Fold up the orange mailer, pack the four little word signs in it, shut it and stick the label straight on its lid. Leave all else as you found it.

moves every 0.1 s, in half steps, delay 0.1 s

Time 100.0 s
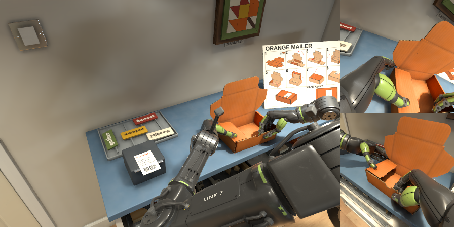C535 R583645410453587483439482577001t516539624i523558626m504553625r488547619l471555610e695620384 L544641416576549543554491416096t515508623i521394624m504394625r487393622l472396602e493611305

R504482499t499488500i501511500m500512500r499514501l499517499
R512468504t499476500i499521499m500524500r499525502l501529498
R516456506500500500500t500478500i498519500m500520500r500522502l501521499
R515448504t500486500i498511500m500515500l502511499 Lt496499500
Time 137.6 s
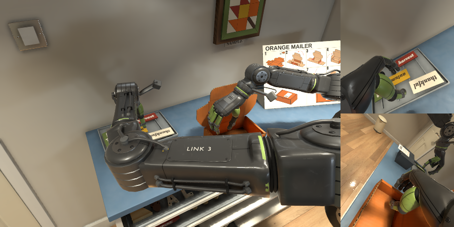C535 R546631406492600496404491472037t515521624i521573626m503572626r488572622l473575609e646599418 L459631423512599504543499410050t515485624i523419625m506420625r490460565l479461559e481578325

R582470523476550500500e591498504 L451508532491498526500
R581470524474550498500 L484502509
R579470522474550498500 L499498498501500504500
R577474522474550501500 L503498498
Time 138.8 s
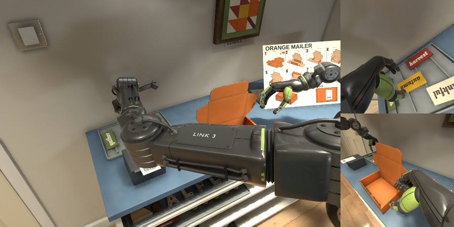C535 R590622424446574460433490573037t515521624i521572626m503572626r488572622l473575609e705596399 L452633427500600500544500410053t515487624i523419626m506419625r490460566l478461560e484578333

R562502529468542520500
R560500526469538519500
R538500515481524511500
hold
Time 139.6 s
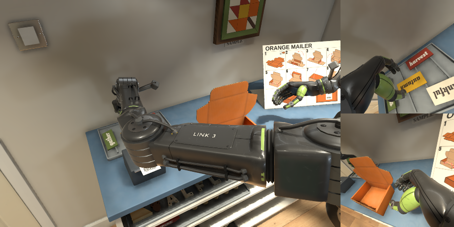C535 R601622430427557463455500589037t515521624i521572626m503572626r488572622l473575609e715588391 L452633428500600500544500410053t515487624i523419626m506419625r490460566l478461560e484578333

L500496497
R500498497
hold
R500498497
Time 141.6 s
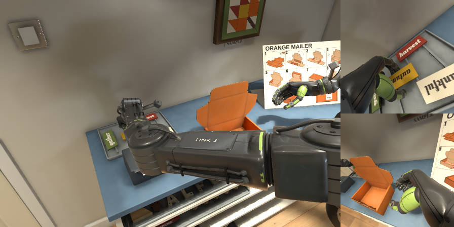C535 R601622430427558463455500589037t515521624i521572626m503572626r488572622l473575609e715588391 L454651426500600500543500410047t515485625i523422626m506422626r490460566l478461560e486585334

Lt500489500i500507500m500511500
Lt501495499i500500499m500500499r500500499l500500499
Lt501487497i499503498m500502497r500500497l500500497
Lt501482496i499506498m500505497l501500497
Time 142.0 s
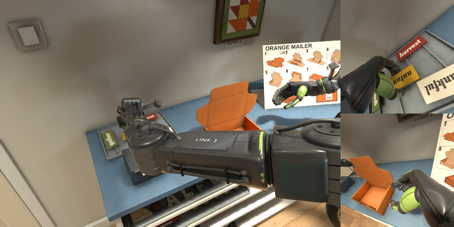C535 R601622430427558463455500589037t515521624i521572626m503572626r488572622l473575609e715588391 L454651426500600500543500410041t515481625i524425625m506425625r490460565l478461558e486585334

Lt501484497i499508499m500507498r500500497
Lt501484497i499511499m500510498r500500497l501499498
Ll501499498
Lr500500497l500500498
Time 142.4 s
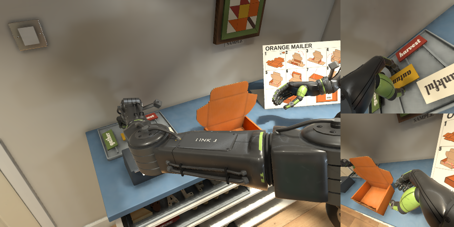C535 R601622430427558463455500589037t515521624i521572626m503572626r488572622l473575609e715588391 L454651426500600500543500410040t515481624i523426626m507426625r490460561l479460555e486585334

Lt501483496l500500498
L502492499r500499497l500500498
L502480499
L500452497i500509498r500499498l500499498
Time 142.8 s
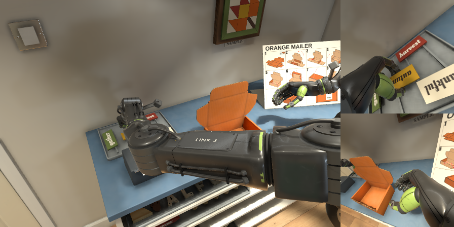C535 R601622430427558463455500589037t515521624i521572626m503572626r488572622l473575609e715588391 L454650426500600500543500410040t515481624i523426626m507426625r490459558l479460553e486584333

L502418496
L528416485
L569450466500502500500m499508498r499499499l500499499
L596480452499504498500
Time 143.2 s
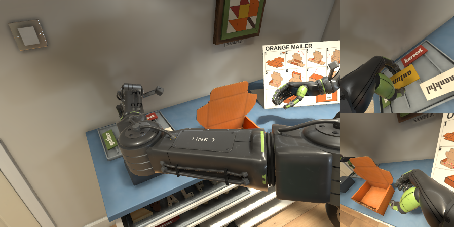C535 R601622430427558463455500589037t515521624i521572626m503572626r488572622l473575609e716588391 L460635423499600501542501409040t515481624i524427625m507426625r490458557l478459551e481578325

L605490448499504498500e482486444
L606490450499504498500e487488450
L606490450499504498500
L605490448499504498500
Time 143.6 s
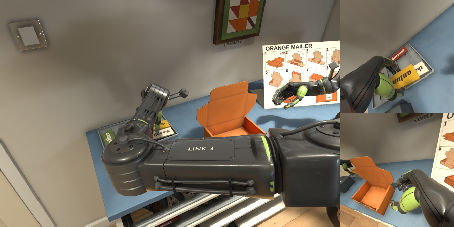C535 R601622430427558463455500589037t515521624i521572626m503572626r488572622l473575609e715588391 L482633412499600501540501408040t515481624i524427625m506426625r490458556l478458551e478577314

L605488448499504498500
L606488450499504498500
L606490450499504498500
L606492462499504498500
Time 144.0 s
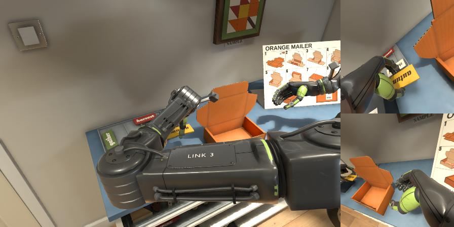C535 R601622430427558463455500589037t515521624i521572626m503572626r488572622l473575609e715589391 L505630402499600501537501407040t515481624i524427625m506426625r490458556l478458551e478578310

L606492487e510510549
L607496513497502500500
L608498532
L608500539
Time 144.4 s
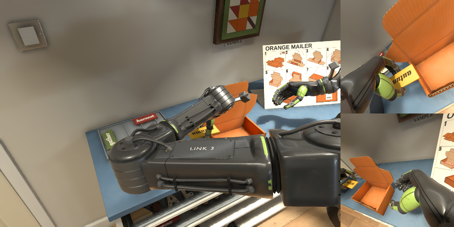C535 R601622430427558463455500589037t515521624i521572626m503572626r488572622l473575609e715589391 L528630403500600500536501407040t515481624i524427625m506426625r490458556l478458551e482582325

L606498540
L601508536e557522595
L593530535t502482497r500499499e562528581
L569550525e550530553
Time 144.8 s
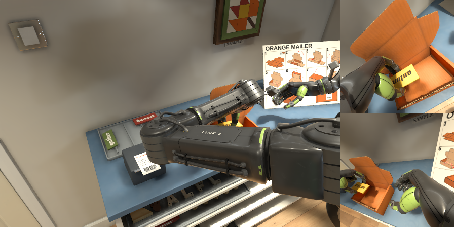C535 R601622430427557463455500589037t515521624i521572626m503572626r488572622l473575609e715588391 L550633412500600500536500407040t515481624i524427625m506426625r490458556l478458551e495588346

L531560510e529534516
L504562499e510532493
L497562495e506530488
L498552497e508524490
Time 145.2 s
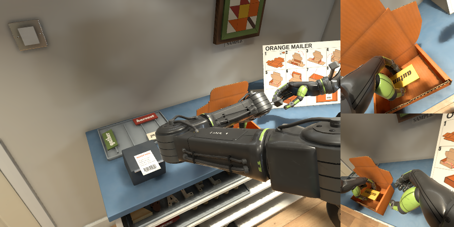C535 R601622430427558463455500589037t515521624i521572626m503572626r488572622l473575609e715589391 L554646413500600500536500407040t515481624i524427625m506426625r490457556l478458551e499594347

L500536497
L502520499
hold
hold
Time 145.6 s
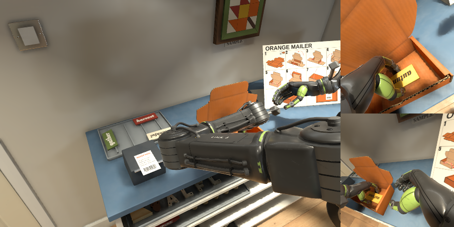C535 R601622430427557463455500589037t515521624i521572626m503572626r488572622l473575609e715588391 L554652413500600500536500407040t515482625i524427625m506426625r490457556l478458551e500597346

L498500497
hold
Lt501491498i499504499m500504499
Lt499500500i499500500m500501500
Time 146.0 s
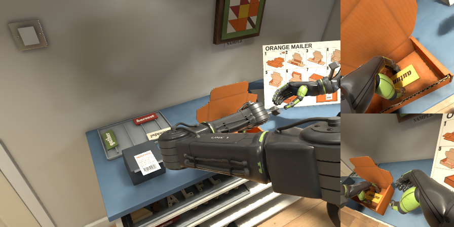C535 R601622430427557463455500589037t515521624i521572626m503572626r488572622l473575609e715588391 L554652413500600500536500407040t515482625i524427625m506426625r490457556l478458551e500597346

Lt500502500i500498500m500498500
Lt500504500i501496500m500495500
Lt500505500i501493500m500492500r500501502l500501501
Lt500505500i500493500m500493500r500502506l501503503
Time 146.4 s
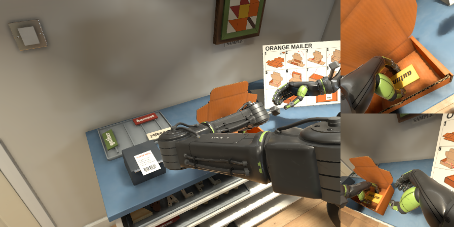C535 R601622430427557463455500589037t515521624i521572626m503572626r488572622l473575609e715588391 L554652413500600500536500407048t515486624i524423625m506422625r490457556l478458551e500597346

Lt500504500i499494500m500494500r500501504l500501504
Li499496500r500503504l501501503
Lm500497501r500501505l501501505
Li500498500
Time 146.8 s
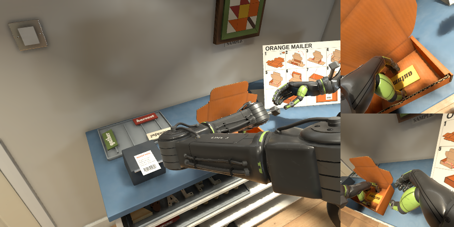C535 R601622430427557463455500589037t515521624i521572626m503572626r488572622l473575609e715588391 L554652413500600500536500407056t515489624i523418625m506418625r490461562l479461556e500597346

L499492498t500497500i500501500m500500501r500499503l500500504
L499480498t500491499i500505500m500503500r500499500l500499500
L496446498t501485499i500508500m500507499r500500497l500499498
L492402496t500501500i500501500m500501500r500500501l500500501e485454513
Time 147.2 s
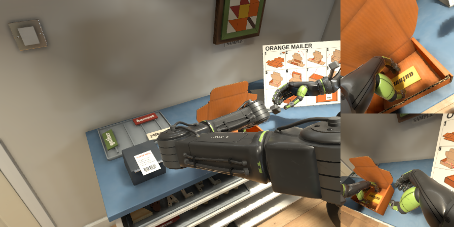C535 R601622430427557463455500589037t515521624i521572626m503572626r488572622l473575609e715588391 L554647413500600500536500407045t515481624i523422625m506421625r490459564l478460558e499595346

L471394486l500500501e468444496
L434426473e447452456
L406462461l501500501e439466423
L397480458i500499500e440470408
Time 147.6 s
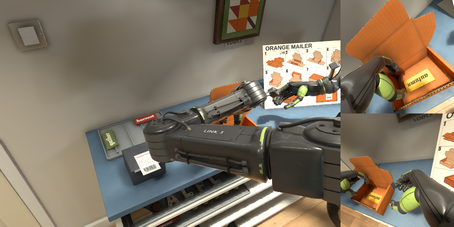C535 R601622430427557463455500589037t515521624i521572626m503572626r488572622l473575609e715588391 L541631408500600500536500407052t515486624i523420625m506419625r490460566l478460559e489585338

L397490458t500501500
L397496458
L398500469
L400500490
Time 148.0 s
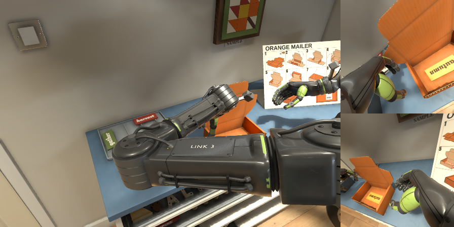C535 R601622430427558463455500589037t515521624i521572626m503572626r488572622l473575609e715588391 L519630400500600500536500407053t515487624i523419625m506419625r490460566l479461560e479580317

L402502517500498500500
L407504546e497486500
L410506563502498499500
L414506568
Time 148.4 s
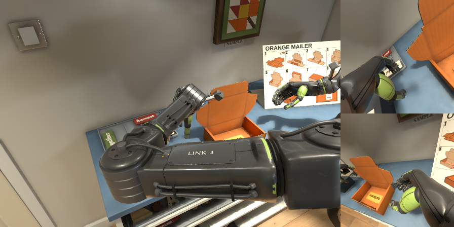C535 R601622430427558463455500589037t515521624i521572626m503572626r488572622l473575609e715589391 L499631409500600500537500407053t515487624i523419625m506419625r490460566l479461560e478577315

L414504568501498502500
L412504567501496502500
L432504550
L468500525
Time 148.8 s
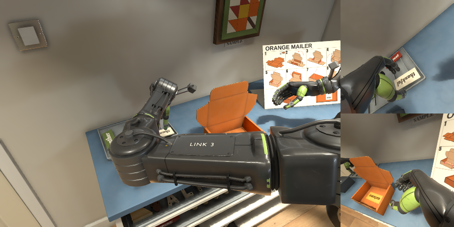C535 R601622430427558463455500589037t515521624i521572626m503572626r488572622l473575609e715588391 L481633422501600499539499408053t515487624i523419625m506419625r490460566l479461560e481578324

hold
hold
hold
L495528503
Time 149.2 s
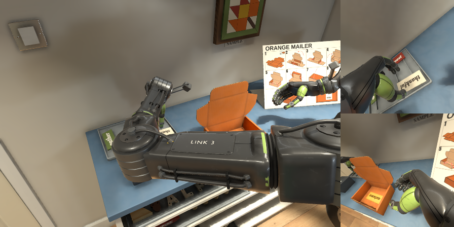C535 R601622429427558463455500589037t515521624i521572626m503572626r488572622l473575609e715588391 L480632423500600500539500408053t515487624i523419625m506419625r490460566l479461560e481578325

L490556507e508518511
L491568504e509522513
L497560502e510522510
L499544498
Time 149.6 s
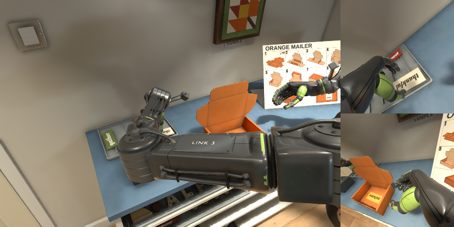C535 R601622430427558463455500589037t515521624i521572626m503572626r488572622l473575609e715588391 L479645425500600500539500408053t515487624i524419625m506419625r490460566l479461560e483582327

L500526497
L500516500
L500516500
hold
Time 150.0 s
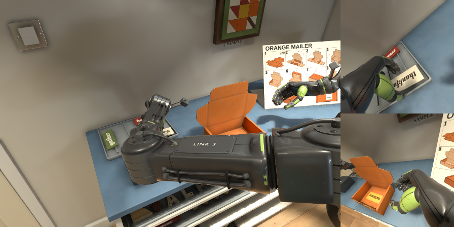C535 R601622429427558463455500589037t515521624i521572626m503572626r488572622l473575609e715588391 L479649425500600500539500408055t514489624i524419625m506419625r490460566l479461560e484584328

L500516497
Lt501498501
L499516496t502497501
L499514496
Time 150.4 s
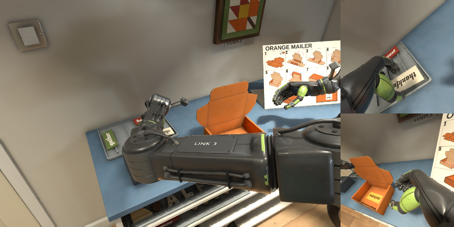C535 R601622429427558463455500589037t515521624i521572626m503572626r488572622l473575609e715589391 L479649425501600500539499408055t514490624i524419625m506419625r490460566l479461560e484584328

L499504496t502496500
L499492496t502496500
L499488498t502496500
L500486500t501499500
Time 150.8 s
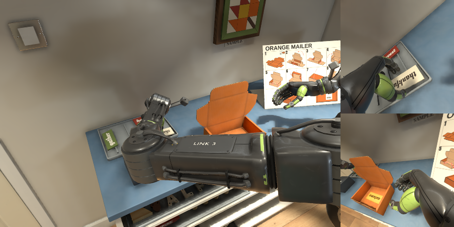C535 R601622430427558463455500589037t515521624i521572626m503572626r488572622l473575609e715589391 L478648425500600499539499408051t516486625i524419625m506419625r490460566l479461560e484584328

L502492499t500501500
L500500497t499502500
L499508498
L499512498
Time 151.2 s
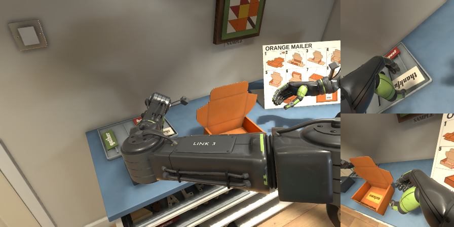C535 R601622430427558463455500589037t515521624i521572626m503572626r488572622l473575609e715588391 L478648425500600500539500408053t515487625i524419625m506419625r490460566l479461560e484584328

L500514500
L500514500
L500510500
Lt500503500
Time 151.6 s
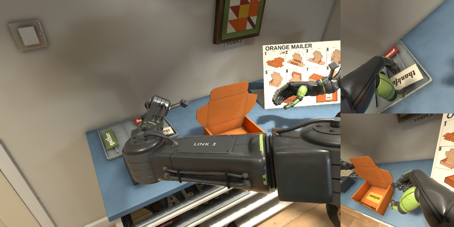C535 R601622430427558463455500589037t515521624i521572626m503572626r488572622l473575609e715588391 L478651426500600500539500408051t515485624i523419625m506419625r490460566l479461560e484585329

hold
Lt500503500
Lt500495500i500506500m500506500
Lt500489500i500512500m500512500
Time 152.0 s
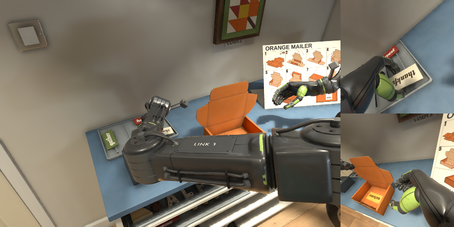C535 R601622430427558463455500589037t515521624i521572626m503572626r488572622l473575609e715588391 L478651426500600500539500408050t515485624i524421625m506420625r490460566l479461560e484585329

Lt500489500i500512500m500512500
Lt500497499i500499500m500500499
L500500497t501490498i499500499m500502498r500500497l500500498
Lt502483496i499503498m500505497
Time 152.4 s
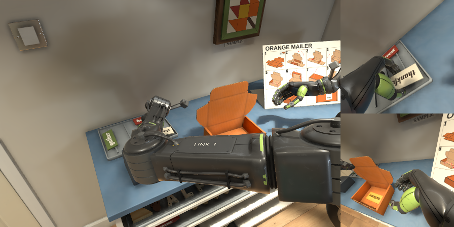C535 R601622430427558463455500589037t515521624i521572626m503572626r488572622l473575609e715588391 L478651426500600500539500408042t515482624i524425625m506424625r490460565l479461559e484585328

Lt501484497i499506499m500507498r500500497l501500497
Lt501483497i500509499m500510498r500500497
Lt500484497r500500497l501500498
Lr500500497l500500498
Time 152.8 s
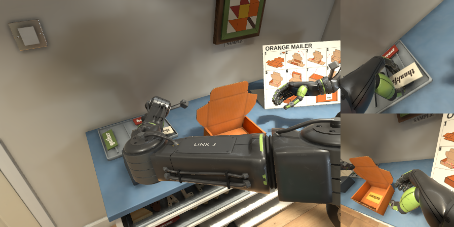C535 R601622430427558463455500589037t515521624i521572626m503572626r488572622l473575609e715588391 L478651426500600500539500408040t515480624i524426625m507425625r490460562l479461556e484585328

Lr500500497l500500498
hold
Lt501483497m499509498r500499497l500499498
hold
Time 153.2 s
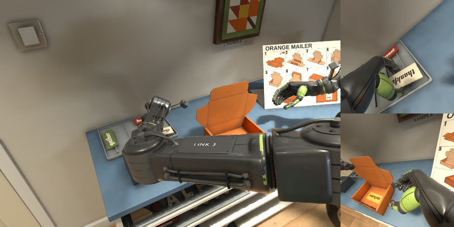C535 R601622430427558463455500589037t515521624i521572626m503572626r488572622l473575609e715588391 L478651426500600500539500408040t515480624i524426625m507425625r490460559l479460554e484585328

L499500498
Lr500499499l500499498
hold
hold
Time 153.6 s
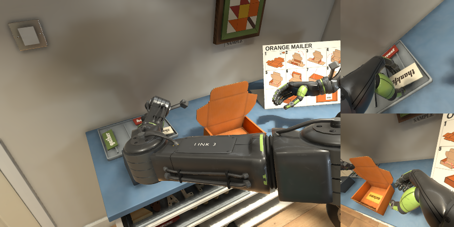C535 R601622430427558463455500589037t515521624i521572626m503572626r488572622l473575609e715588391 L478651426500600500539500408040t515481624i524426625m506425625r490458557l478459551e484585329

L500488497r499499499
L500470497
L503434498
L511410492
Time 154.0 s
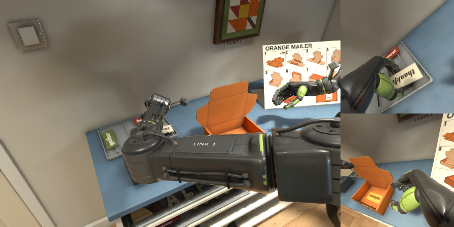C535 R601622430427558463455500589037t515521624i521572626m503572626r488572622l473575609e715588391 L478645425500600500539500408040t515481624i524426625m506425625r490458556l478459551e483583327

L542426466e480466465
L574462438500502500500
L589480425
L592482426499502498500
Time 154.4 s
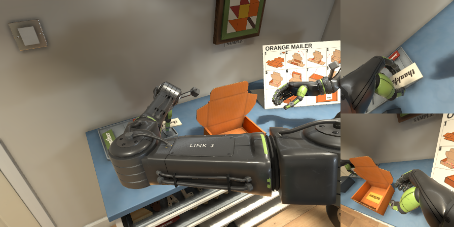C535 R601622429427557463455500589037t515521624i521572626m503572626r488572622l473575609e715588391 L491634415499600501538501408040t515481624i524426625m506425625r490458556l478459551e479578318

L595484426499502498500
L593484430499504498500
L596486449e501500502
L602490475e508508536
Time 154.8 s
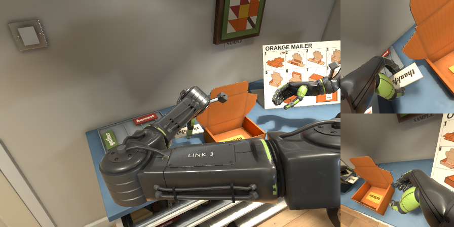C535 R601622430427558463455500589037t515521624i521572626m503572626r488572622l473575609e715588391 L511630401500600501536501407040t515481624i524426625m506425625r490458556l478459551e478578313

L607494506e520518574
L608498529e533524599
L609498541498500501500
L608502542
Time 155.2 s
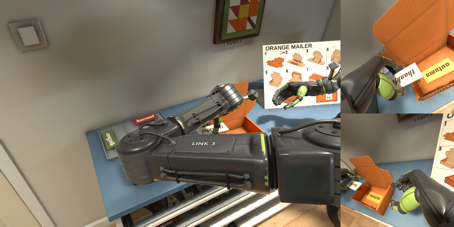C535 R601622430427558463455500589037t515521624i521572626m503572626r488572622l473575609e715589391 L534630406500600501536501407040t515481624i524426625m506425625r490458556l478459551e485583332

L600520537
L588542531
L553556516e537532535
L518558505
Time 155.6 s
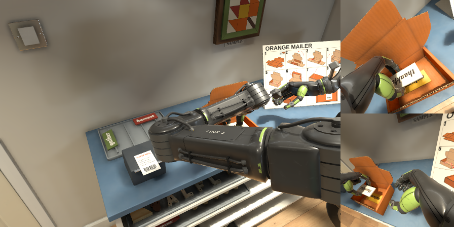C535 R601622430427557463455500589037t515521624i521572626m503572626r488572622l473575609e715588391 L552638413500600500536500407040t515481624i524426625m506425625r490458556l478459551e497590347

L499560498
L498560497
L498544497
L498528497
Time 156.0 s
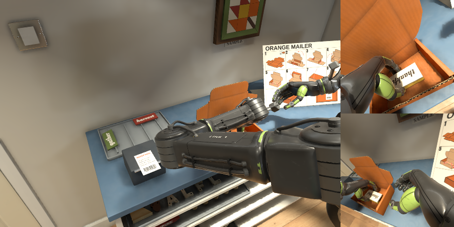C535 R601622430427558463455500589037t515521624i521572626m503572626r488572622l473575609e715589391 L552650413500600500536500407040t515481624i524426625m506425625r490458556l478459551e499596345

L499512498
hold
hold
hold
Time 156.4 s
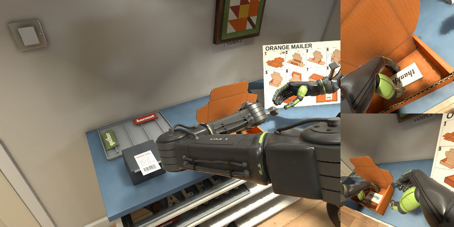C535 R601622430427558463455500589037t515521624i521572626m503572626r488572622l473575609e715588391 L552652413500600500536500407040t515481624i524426625m506425625r490458556l478459551e499597345

hold
hold
L496498498
hold
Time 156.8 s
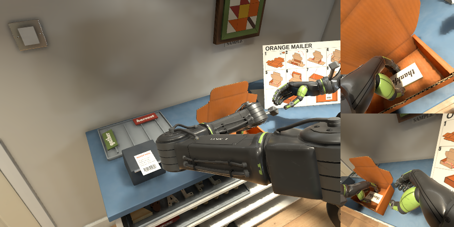C535 R601622430427557463455500589037t515521624i521572626m503572626r488572622l473575609e715589391 L552652413500600500536500407040t515481624i524426625m506425625r490458556l478459551e499597345

hold
hold
Lt500491498i499504499m500504499
Lt500499500i500500501m500501500
